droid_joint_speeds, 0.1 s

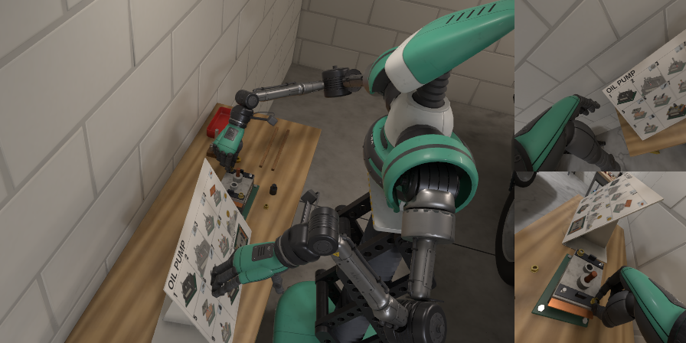R joints 39 46 -47 95 78 -62 -38, 472 -146 86, 0 0 -100, 37 93 0, 0, tips 16 36 123, 16 56 124, 7 44 67, -10 40 59, -21 40 54. L joints 2 57 41 118 66 -101 4, 372 465 342, 0 0 -100, -100 0 0, 96, tips 15 12 123, 21 -106 124, 4 -106 125, -13 -107 122, -28 -104 102. Torso joints 370. Base. Camera 390 1023 1132, 0 -74 -67, -99 -9 11

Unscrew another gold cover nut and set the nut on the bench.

[0.48, -0.48, -0.19, -0.87, 0.49, -1.09, -1.85, 1.00, 0.003, -0.015, 0.012, 0.000, 0.002, 0.011, 0.000, 0.000, 0.000, 0.000, 0.000, 0.000, 0.000, 0.000, 0.000, 0.00, 0.00, 0.01, 0.01, 0.00, -0.01, 0.00, 0.00, 0.000, 0.000, 0.000, 0.000, 0.000, 0.000, 0.000, 0.000, 0.000, 0.000, 0.000, 0.000, 0.000, 0.000, 0.000, 0.000, 0.000, 0.000, 0.00]
